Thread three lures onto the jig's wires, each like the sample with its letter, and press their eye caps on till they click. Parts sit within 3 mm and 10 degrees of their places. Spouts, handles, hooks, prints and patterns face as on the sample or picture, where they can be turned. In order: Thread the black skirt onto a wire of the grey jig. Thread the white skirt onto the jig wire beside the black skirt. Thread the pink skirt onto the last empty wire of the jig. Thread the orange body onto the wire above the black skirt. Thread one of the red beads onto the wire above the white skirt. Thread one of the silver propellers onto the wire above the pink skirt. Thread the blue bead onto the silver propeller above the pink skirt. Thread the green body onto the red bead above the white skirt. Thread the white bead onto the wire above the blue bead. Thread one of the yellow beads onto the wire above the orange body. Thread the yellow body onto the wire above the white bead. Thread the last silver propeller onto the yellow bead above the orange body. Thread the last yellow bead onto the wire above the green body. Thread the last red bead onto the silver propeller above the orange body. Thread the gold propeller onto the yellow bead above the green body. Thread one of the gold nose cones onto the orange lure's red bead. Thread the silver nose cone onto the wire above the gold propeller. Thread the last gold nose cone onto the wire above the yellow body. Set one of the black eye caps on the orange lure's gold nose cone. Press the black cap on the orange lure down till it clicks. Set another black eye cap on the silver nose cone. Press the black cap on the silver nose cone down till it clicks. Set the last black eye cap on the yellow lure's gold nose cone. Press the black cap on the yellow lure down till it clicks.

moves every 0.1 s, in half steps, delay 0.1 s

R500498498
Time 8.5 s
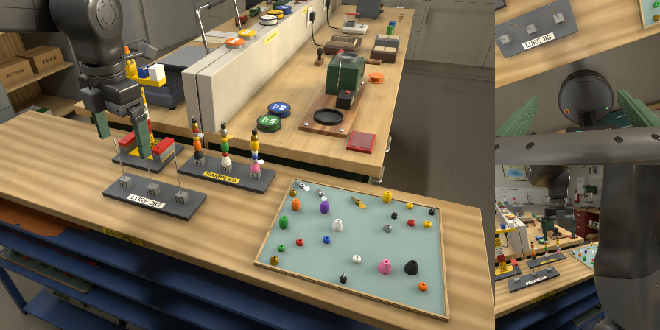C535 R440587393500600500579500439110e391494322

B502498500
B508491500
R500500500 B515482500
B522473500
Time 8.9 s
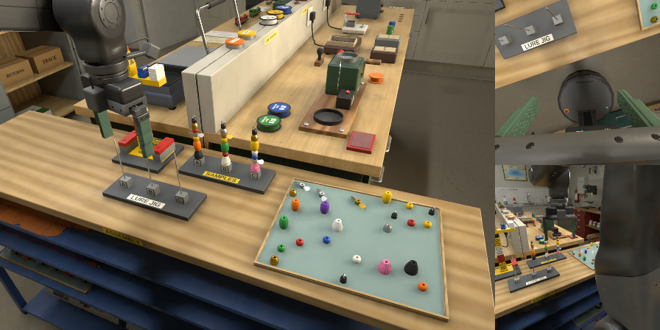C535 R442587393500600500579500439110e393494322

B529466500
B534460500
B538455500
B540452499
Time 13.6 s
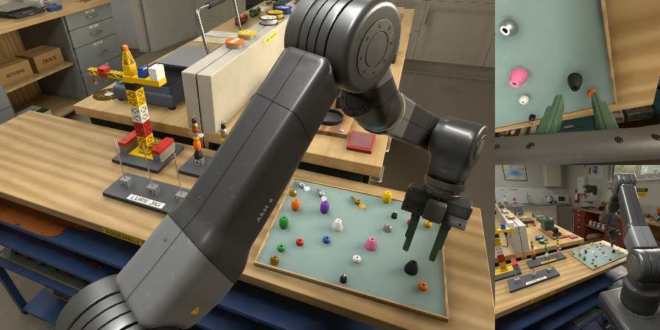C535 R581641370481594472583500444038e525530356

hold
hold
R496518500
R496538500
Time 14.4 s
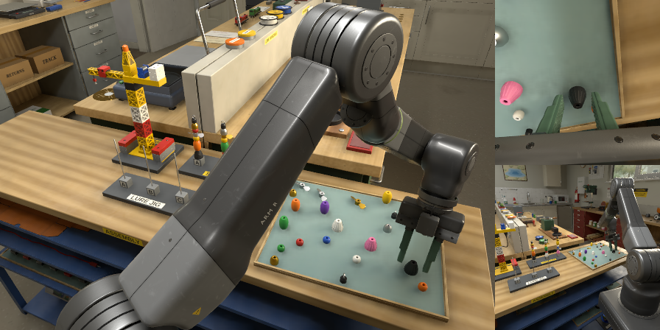C535 R580651370481594472583500444038e527534358

hold
hold
R498498498500500500482
hold
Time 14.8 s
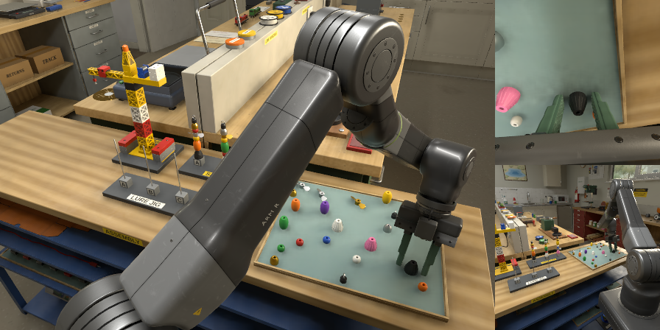C535 R580652370481594472583500444038e528536359

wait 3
R498498500500500500494
hold
hold
R484480506
R464460515
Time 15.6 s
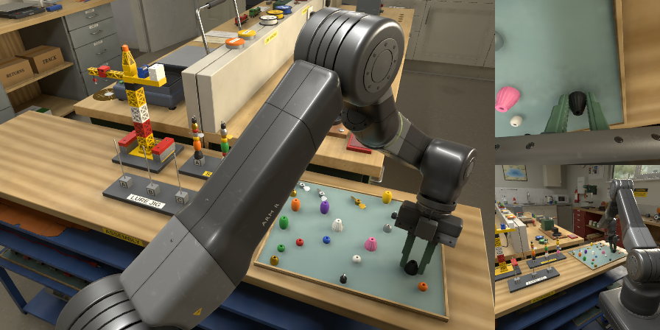C535 R580652370481594472583500444024e528536359

R437454527
R415460538500504500500
R405464544500506500500
R403466544500506500500
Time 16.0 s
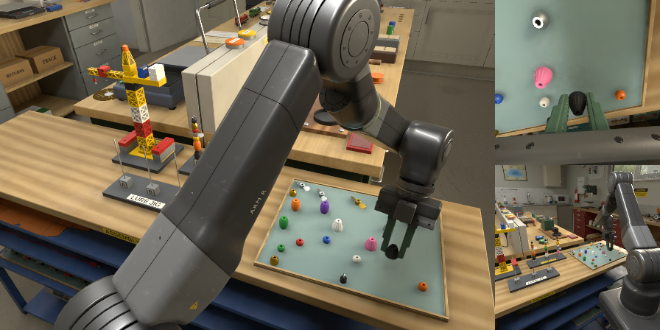C535 R568644376481594472582500443024e518527359

R403468544500506502500
R403468544500508502500
R403468542500508502500
R403468542500506500500
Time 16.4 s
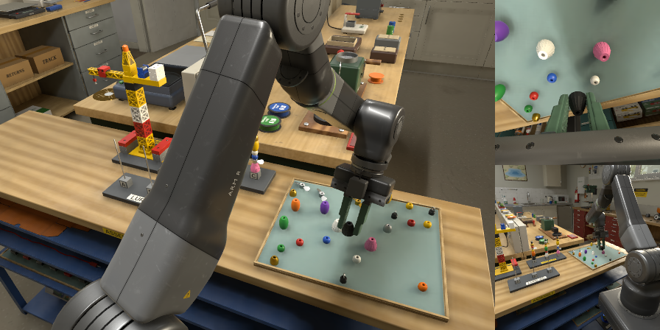C535 R546637386479594473579500439024e504519361

R403468544500506500500
R403468544500506502500
R403468542502508502500
R405466542502508500500
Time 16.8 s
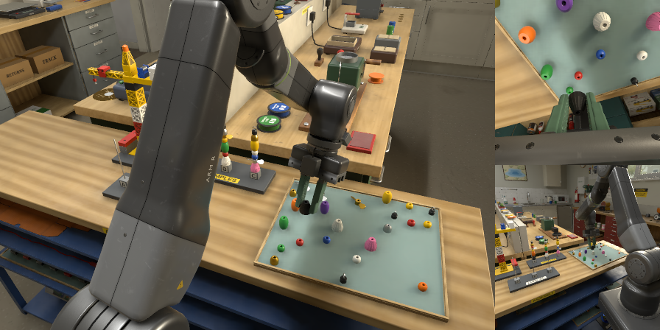C535 R525630396478594473577499436024e490513361

R405466544500506500500
R403468544500506502500
R405468544500506502500
R405468542500506502500
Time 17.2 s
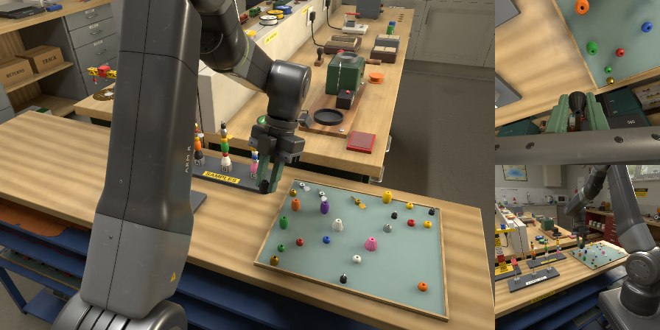C535 R503623405477594475573499432024e478508360

R405468542502508502500
R405468542502508502500
R403468542500506500500
R405468544500506500500
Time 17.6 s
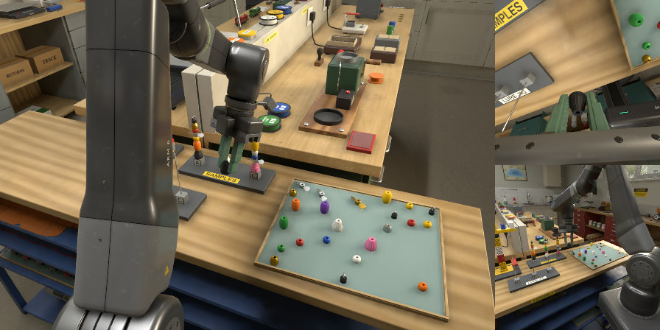C535 R482616415475594476569500428024e468506359

R405468542500506502500
R405472542500506502500
R403478542500508502500
R401482544502508502500
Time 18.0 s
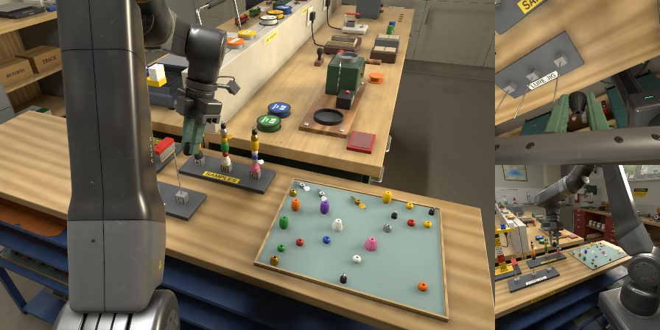C535 R461610425474594477566499425024e459507360

R401486544502506500500
R401492544500506500500
R403498544500506502500
R403502542502506502500
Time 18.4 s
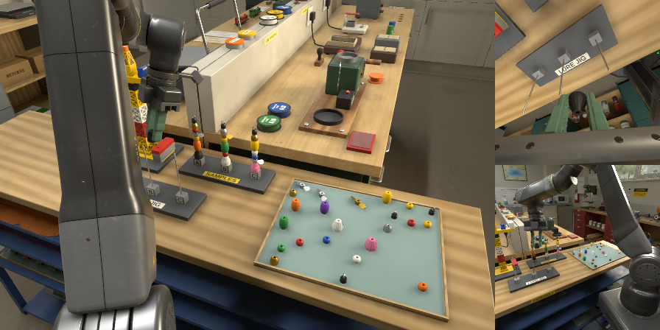C535 R438607435474594478562499422024e450510365

R405506540502506502500
R413508538
R435506529
R456504519
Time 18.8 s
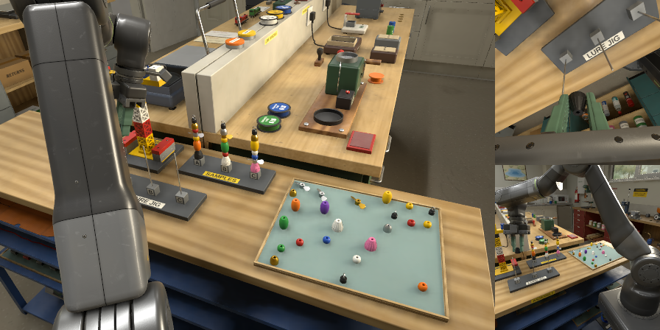C535 R417608445472594479559500419024e441516371

R478502508
hold
hold
hold
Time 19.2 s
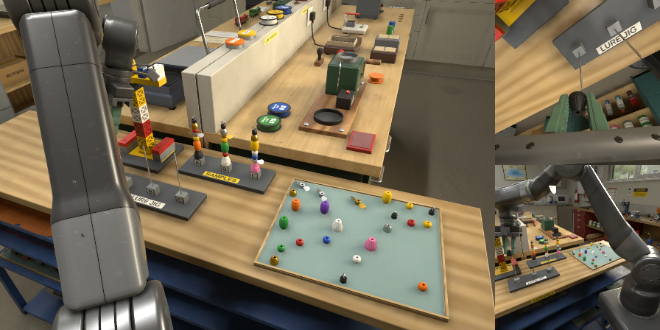C535 R411609448472594480559500419024e438518374

hold
hold
R504498496
hold
hold
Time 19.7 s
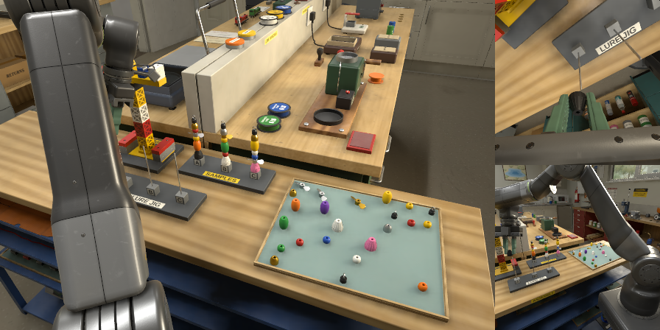C535 R411609447472594480559500419024e438518373

R502498496
hold
hold
R502502496
R504504494
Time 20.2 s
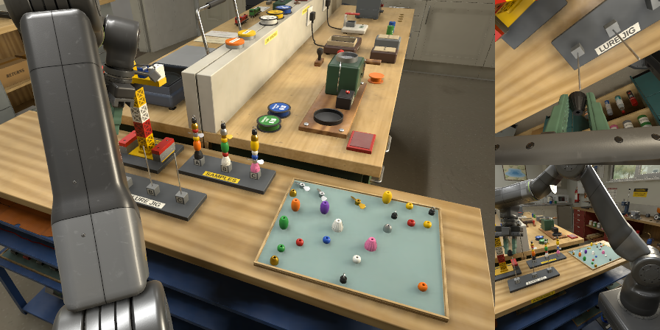C535 R412609447472594480559500419024e438518373

R506508492
R504510494
R502514496
R500520496
